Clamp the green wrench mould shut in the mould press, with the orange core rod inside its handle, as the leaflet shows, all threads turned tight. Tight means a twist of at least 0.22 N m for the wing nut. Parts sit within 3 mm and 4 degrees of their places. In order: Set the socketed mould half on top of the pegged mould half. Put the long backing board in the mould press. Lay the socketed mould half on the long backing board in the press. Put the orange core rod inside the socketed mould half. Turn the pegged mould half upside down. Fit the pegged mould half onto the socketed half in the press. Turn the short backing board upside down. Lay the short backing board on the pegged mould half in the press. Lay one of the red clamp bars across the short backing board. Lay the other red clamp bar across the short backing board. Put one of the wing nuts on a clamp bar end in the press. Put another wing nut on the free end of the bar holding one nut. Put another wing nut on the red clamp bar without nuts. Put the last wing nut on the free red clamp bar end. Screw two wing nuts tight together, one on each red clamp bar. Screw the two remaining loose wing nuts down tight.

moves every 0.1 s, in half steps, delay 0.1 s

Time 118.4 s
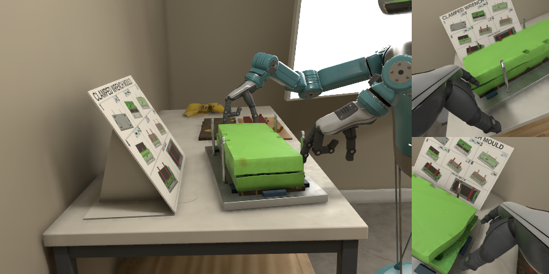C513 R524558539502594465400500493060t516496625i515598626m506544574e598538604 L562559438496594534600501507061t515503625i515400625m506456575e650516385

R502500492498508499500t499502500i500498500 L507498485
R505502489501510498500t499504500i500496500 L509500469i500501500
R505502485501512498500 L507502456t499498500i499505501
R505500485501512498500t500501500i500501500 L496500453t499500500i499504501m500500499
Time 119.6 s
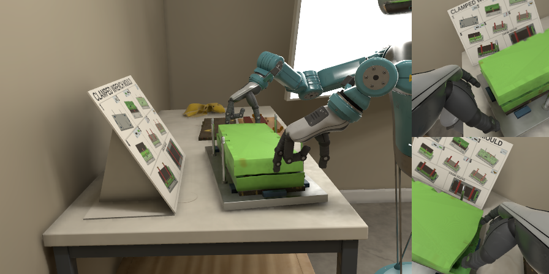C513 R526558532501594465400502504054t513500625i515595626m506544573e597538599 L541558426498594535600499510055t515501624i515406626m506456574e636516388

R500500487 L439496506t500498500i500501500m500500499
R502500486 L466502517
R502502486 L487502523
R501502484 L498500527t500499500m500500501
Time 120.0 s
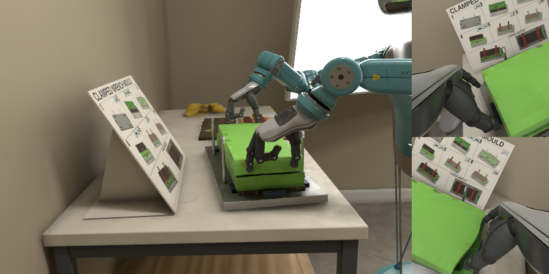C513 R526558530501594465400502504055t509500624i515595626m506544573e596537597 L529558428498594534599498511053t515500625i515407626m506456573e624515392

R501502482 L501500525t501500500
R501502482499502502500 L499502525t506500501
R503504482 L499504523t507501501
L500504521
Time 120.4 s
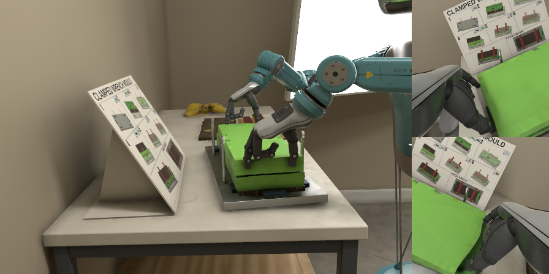C513 R526558529501594466400502504055t505500623i513595626m506544573e596537596 L529557431497594533599499512053t506499624i514406625m506456574e623515393

Lt510500501
Lt510500501m500500499
Lt510500501
Lm500500498
R501504484498498501500 L504504514502498499500
R499504483498496501500 L508504515502496499500
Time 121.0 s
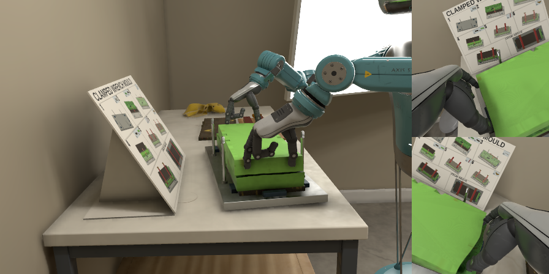C513 R526558529500594466400502504054t504500623i513595625m506544573e596537596 L529557432497594533599499512053t505499624i513406625m506456573e623515393

R496504484498494501500 L510504516502496501500
L512506514502496501500
hold
hold
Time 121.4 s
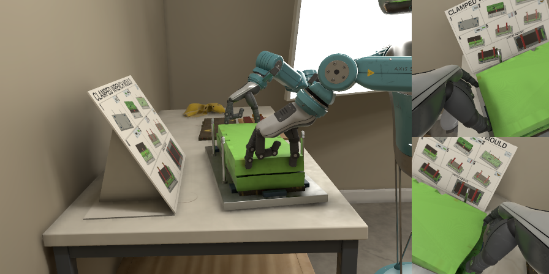C513 R525558529501594466400502502056t505498623i512593626m506544573e596537596 L530557432496594533599499515050t503495624i513403625m506456572e624515392

L502508515
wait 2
R503504478 L502506520
R502502473 L503504526
R502496473 L503498526
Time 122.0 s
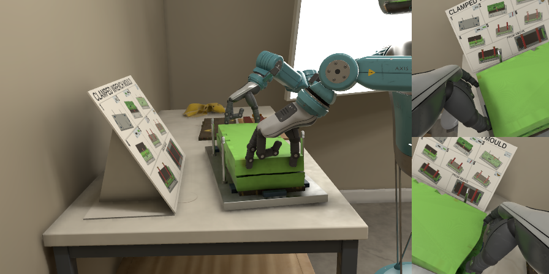C513 R525558529501594466400502502056t504498623i511593626m506544573e596537596 L531557432496594533599498515050t503494624i513403625m506456572e624515392

R504490474 L503494524
L501494523
hold
L501494523
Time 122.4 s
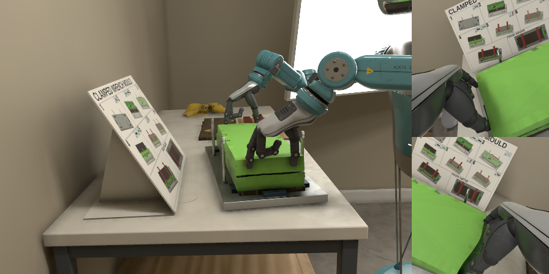C513 R525557528501594467400502503055t502499623i511594625m506544573e595536595 L531557432497595532599498516050t501494623i511403624m506456572e624515392

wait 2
R504490474 L503492526
R504488472 L504488528
R507486471496494501500 L506486529
R507484471495492503500 L506484529505502504500
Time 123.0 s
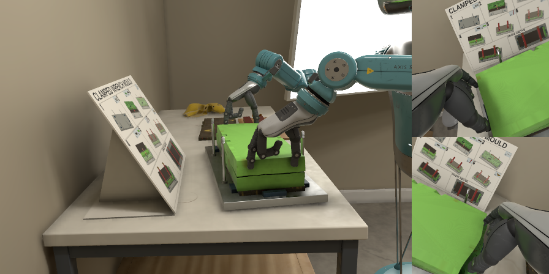C513 R524557528501595467400503503055t501500623i511595625m506544573e595536595 L531557432497595532598497517050t501494623i511403624m506456572e624515392

hold
hold
hold
R511486472 L504484528
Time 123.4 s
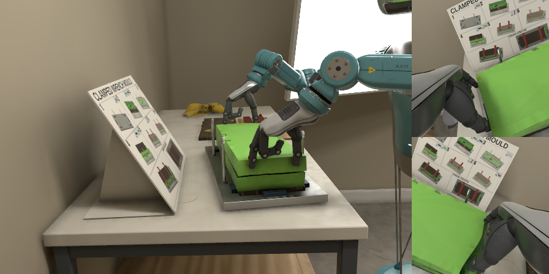C513 R524557528502595468400503502054t500502623i511597625m506544573e595536594 L532557433496595532598498519050t500494623i511403625m506456572e625515392

R513486473
R515486473495496503500 L504486528
R516486476 L504488526
R511490476 L503490524
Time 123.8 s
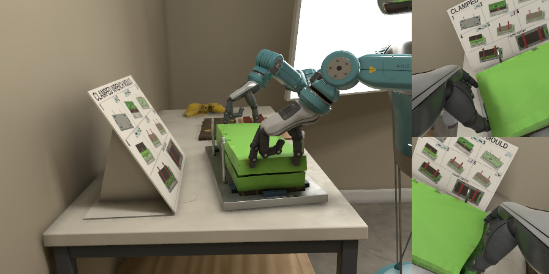C513 R525557528502595468400503503053t500502623i511597625m506544573e595536595 L532557433496595532598498519049t500494623i511403624m506456572e625515392

R507492477 L502494521
R506494479 L500496519
R507498483 L502498515
R507498485 L502500515
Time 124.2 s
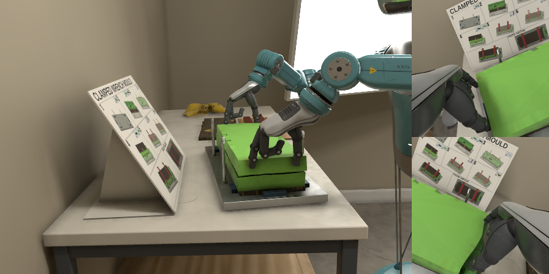C513 R525557528502594467400503502053t501502623i511597625m506544573e595536595 L532557433496595532598498518050t501494623i511403624m506456572e625515392

R507500485 L502498513
R507500485
hold
hold
R507502485 L504496516
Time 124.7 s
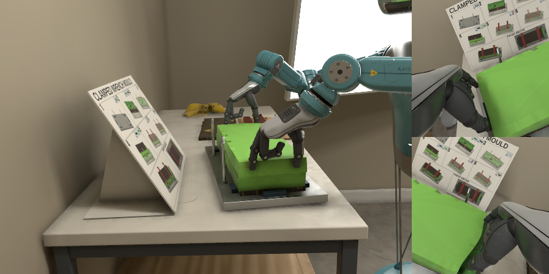C513 R525557529502594467400502501053t502502623i511597625m506544573e595537596 L532558432496594533599498517050t502495623i511403625m506456572e626515392

R507504485t512498501 L502500513t511504501
R505508489t511497501i504498501 L503502511504504501500t511505501i504502501
R504510493497496503500t510495501i503500501m500500501 L503504505504506501500t510508501i503500501m500500501
R504510499497492503500t510493501i503502500m500500502 L502506499501506502500t509509501i503498501m500500502
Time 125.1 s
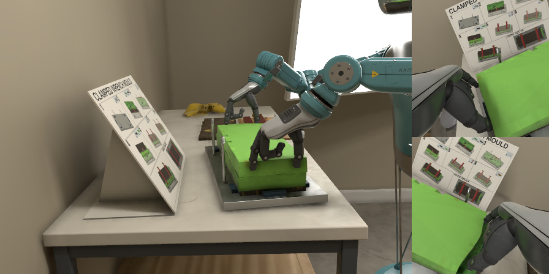C513 R525558529502594466400502500054t504501623i513597625m506544573e596537596 L532558432496594533599499515051t504495624i512403625m506456572e626515391

R505508506499492504500t510493501 L502504492501508504500t510510500
R502506513499490504500t511493500 L504504487501510504500t511510500i503497500
R500504519499492504500t510494500i502501501 L504502480501510502500t511508499
R499500525499496502500t507496500 L503498476t508506499
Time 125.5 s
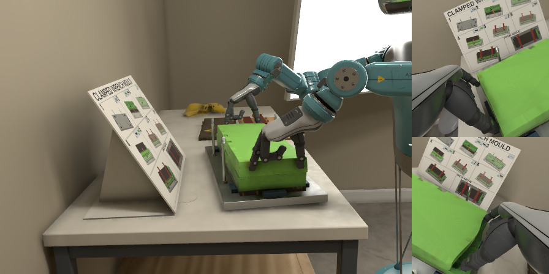C513 R526559531502594466400499494061t515495624i515599625m506544574e597539599 L533559430496594534600501509062t514505625i515401626m506456574e627516391

R499496525500498500500t501499500i500499500e504492520 L503496476t502501500i500501500
R498496514t497502500e502492513 L503498484t497498500i499501500
R498498506
hold
